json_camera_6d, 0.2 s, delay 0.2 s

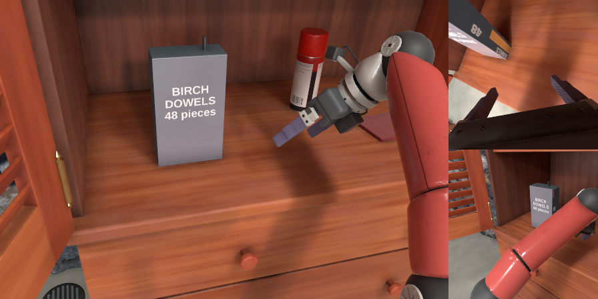R 138 -28 719, -59 49 64, 66 -16 73, 110. Camera 454, 4 -83 -56
{"arm": {"position": [0.138, -0.028, 0.719], "rotation": [-0.458, -0.858, 0.231, 0.663, -0.157, 0.732], "gripper": 0.110}}

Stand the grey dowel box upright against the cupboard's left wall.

{"arm": {"position": [0.120, -0.050, 0.720], "rotation": [-0.393, -0.919, -0.016, 0.496, -0.227, 0.838], "gripper": 0.110}}
